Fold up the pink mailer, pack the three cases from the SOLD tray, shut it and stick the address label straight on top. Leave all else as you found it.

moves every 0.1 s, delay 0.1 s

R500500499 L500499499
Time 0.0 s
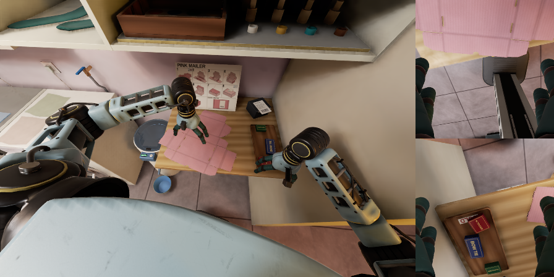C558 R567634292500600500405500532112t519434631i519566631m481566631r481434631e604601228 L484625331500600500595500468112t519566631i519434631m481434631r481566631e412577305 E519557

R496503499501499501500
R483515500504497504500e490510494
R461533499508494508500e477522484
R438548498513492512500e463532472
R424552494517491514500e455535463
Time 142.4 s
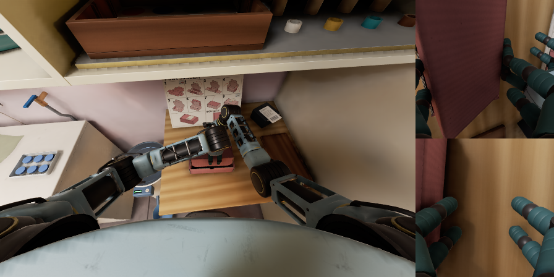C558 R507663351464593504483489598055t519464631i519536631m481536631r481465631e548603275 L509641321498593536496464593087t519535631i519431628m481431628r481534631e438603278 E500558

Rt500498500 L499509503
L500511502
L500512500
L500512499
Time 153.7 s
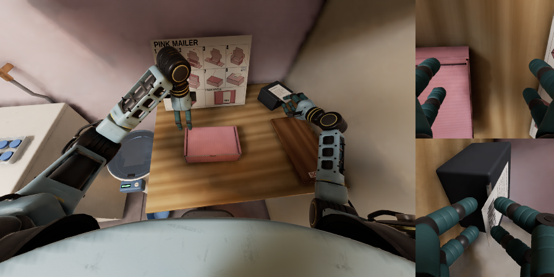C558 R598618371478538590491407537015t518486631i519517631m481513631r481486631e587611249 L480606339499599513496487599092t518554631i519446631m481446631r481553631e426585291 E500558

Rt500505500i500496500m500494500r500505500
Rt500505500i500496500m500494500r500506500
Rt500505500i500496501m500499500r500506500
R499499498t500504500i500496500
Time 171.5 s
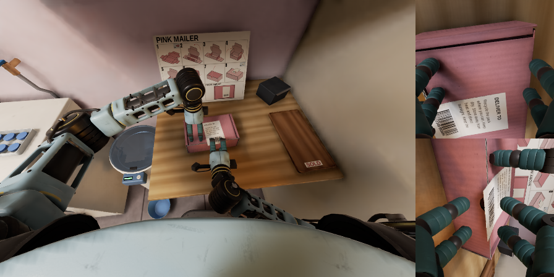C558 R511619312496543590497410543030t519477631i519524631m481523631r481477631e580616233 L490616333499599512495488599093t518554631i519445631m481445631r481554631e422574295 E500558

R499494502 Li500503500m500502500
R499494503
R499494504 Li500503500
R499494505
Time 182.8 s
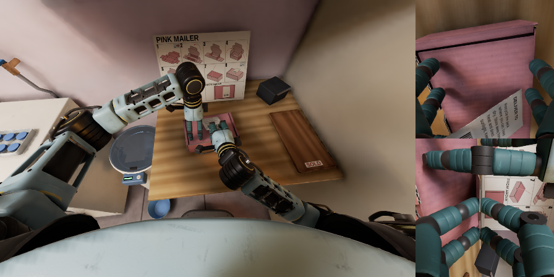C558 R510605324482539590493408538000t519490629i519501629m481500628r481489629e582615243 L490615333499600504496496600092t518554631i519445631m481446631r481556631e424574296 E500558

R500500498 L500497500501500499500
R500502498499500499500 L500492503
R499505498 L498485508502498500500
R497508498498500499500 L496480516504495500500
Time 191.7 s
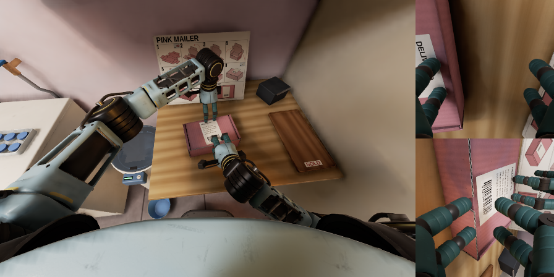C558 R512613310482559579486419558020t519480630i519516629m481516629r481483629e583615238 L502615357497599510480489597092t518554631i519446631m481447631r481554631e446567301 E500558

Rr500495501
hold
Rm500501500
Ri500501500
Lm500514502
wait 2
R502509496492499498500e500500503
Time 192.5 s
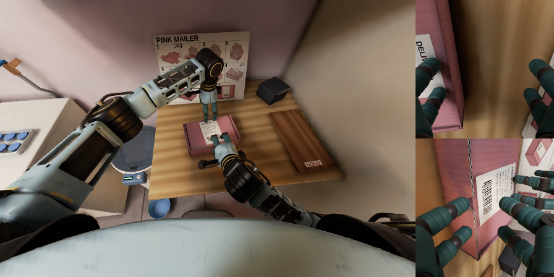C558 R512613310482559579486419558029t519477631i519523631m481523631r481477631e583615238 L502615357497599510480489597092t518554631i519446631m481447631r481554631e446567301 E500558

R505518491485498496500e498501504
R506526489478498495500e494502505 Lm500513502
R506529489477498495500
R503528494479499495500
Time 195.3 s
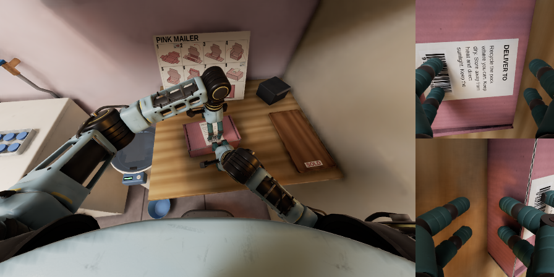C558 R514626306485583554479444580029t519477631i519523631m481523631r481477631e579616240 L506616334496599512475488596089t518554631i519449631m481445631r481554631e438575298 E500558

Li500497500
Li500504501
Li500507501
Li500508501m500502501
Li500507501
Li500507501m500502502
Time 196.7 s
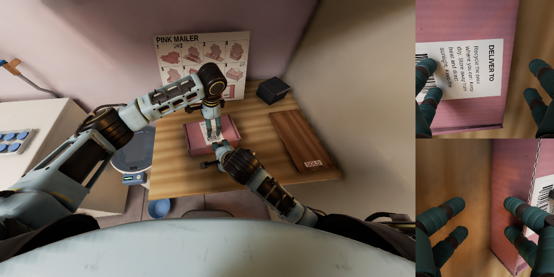C558 R514626305486584553479445581039t519472631i519528631m481531631r481472631e578617240 L504616340499599512475488596095t518554631i519443630m481442631r481554631e438574299 E500558

R501499495498500500500m500498500 L491496521i500509503m500508502
R501499495m500496500 L490488516
R501498494498501500500 L488479510503500502500i500509502m500507501
R501498494 L480474500i500503501m500501500
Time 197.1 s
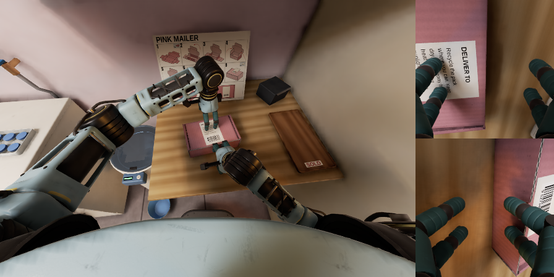C558 R515625303486585551479447582039t519472631i519528631m481530631r481472631e578617239 L502614345498599512475488596089t518554631i519449632m481449632r481554631e439572299 E500558

R501497493499500499500 L469475490i500497499m500497499
R500498494499500499500m500499500 L459481482i500495499e458496494
R500498494498500499500 L452486477e449492491
R500498495 L448490475i500497499e445490487
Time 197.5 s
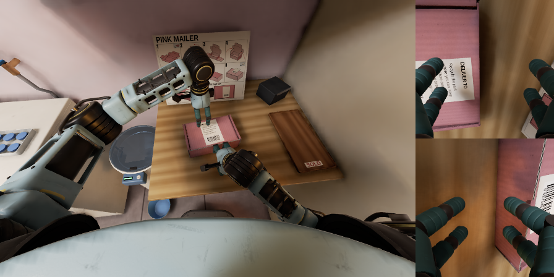C558 R515625302487585550479448583039t519472631i519528631m481529631r481472631e578617239 L493607343497599514475485596090t518554631i519448632m481448632r481554631e431570299 E500558

R501498495 L447491473e445491483
R501498495499500500500 L455493476
L470495483
hold
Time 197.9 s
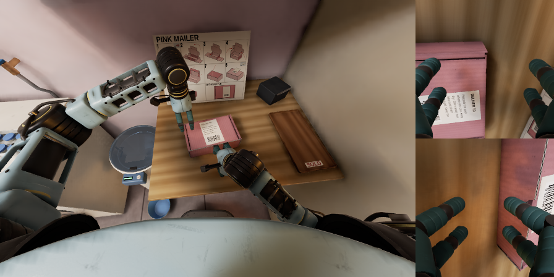C558 R515624300487586549479449584039t519472631i519528631m481528631r481472631e578617239 L478604336497599515475485596092t518554631i519446631m481447631r481554631e415567294 E500558

hold
hold
hold
R500500499
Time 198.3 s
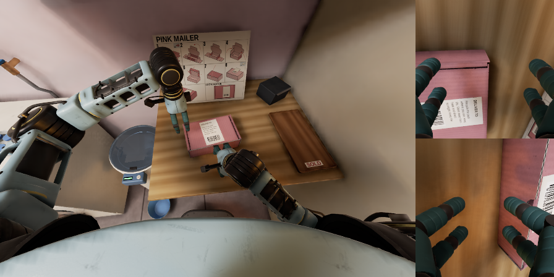C558 R515624300487586549479450584039t519472631i519528631m481528631r481472631e577617239 L476604335497599514475486596092t518554631i519446631m481447631r481554631e411567293 E500558

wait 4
R501498498 L500498499
R500493498e500492501 L500493499e501493500
R500485499e500484501 L500485499e501485500
R500476499e499476502 L500475499e501476501
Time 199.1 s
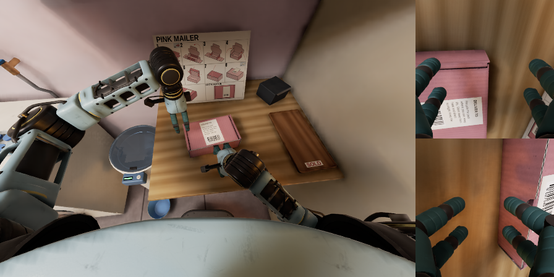C558 R516624300487586549479450584039t519472631i519528631m481528631r481472631e578617239 L476604335497599514475486596092t518554631i519446631m481447631r481554631e411567293 E500558

R500468499e497473504 L501468499e502471501
R501467499e497472503 L501467499e502470501
R500468499e497472502 L500468499e501471501
R500471499e498472501 L500471499e501472500
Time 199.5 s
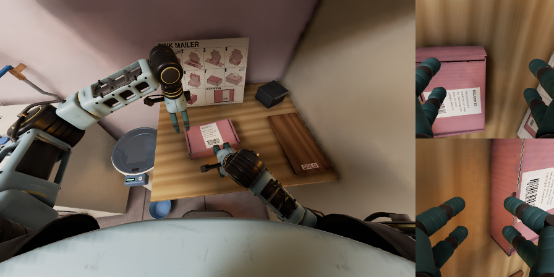C558 R515623300487586549479450584039t519472631i519528631m481528631r481472631e577617240 L476603335497599514475486596092t518554631i519446631m481447631r481554631e412566293 E500558

R500472499e499472501 L500471499e501472500
R500472499e499472501 L500472498e501472500
R500471499e499472501 L500471498e501472500
R501472499e499471501 L500472499e501472500
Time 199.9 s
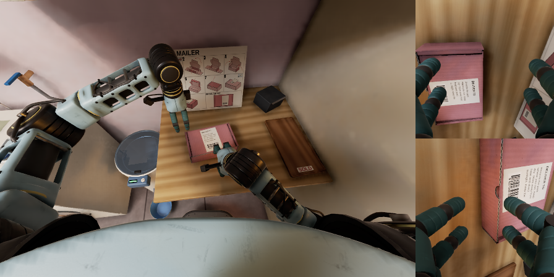C558 R515623300487586549479450584039t519472631i519528631m481528631r481472631e577617240 L476602335497599514475486596092t518554631i519446631m481447631r481554631e412566293 E500558

R500472499e500471500 L500472499e501472500
R500474499e501471500 L500473499e501472500
R500477499e502471498 L501477499e501474500
Re503478498 L501484499e500481500
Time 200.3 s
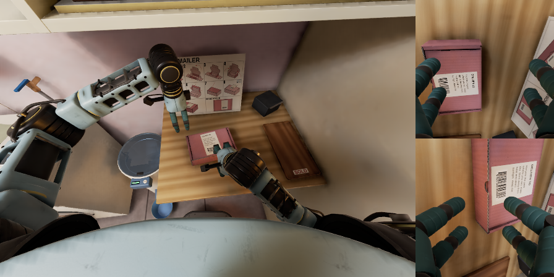C558 R515623300487586549479450584039t519472631i519528631m481528631r481472631e577617240 L476603335497599514475486596092t518554631i519446631m481447631r481554631e412566293 E500558

hold
R501497499 L500497499
R501498499
hold
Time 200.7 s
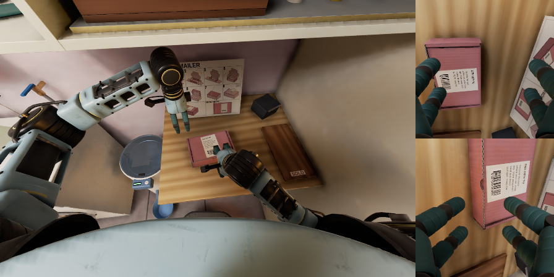C558 R515624300487586549479450584039t519472631i519528631m481528631r481472631e578617239 L476604335497599514475486596092t518554631i519446631m481447631r481554631e412567293 E500558

hold
hold
hold
hold
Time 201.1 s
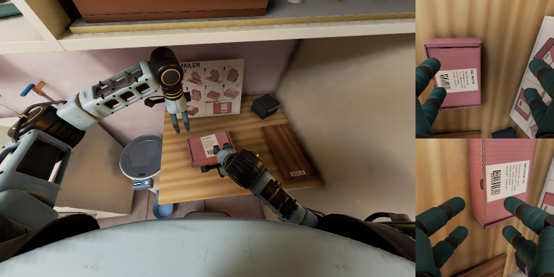C558 R516624300487586549479450584039t519472631i519528631m481528631r481472631e578617239 L476604335497599514475486596092t518554631i519446631m481447631r481554631e411567293 E500558

hold
hold
hold
hold
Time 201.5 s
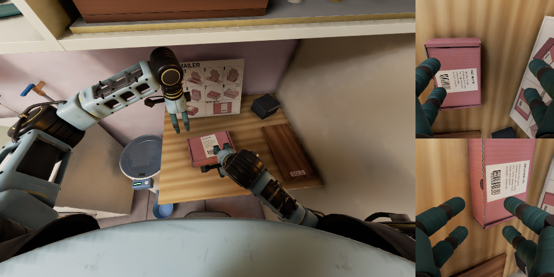C558 R516624300487586549479450584039t519472631i519528631m481528631r481472631e578617239 L476604335497599514475486596092t518554631i519446631m481447631r481554631e411567293 E500558

done
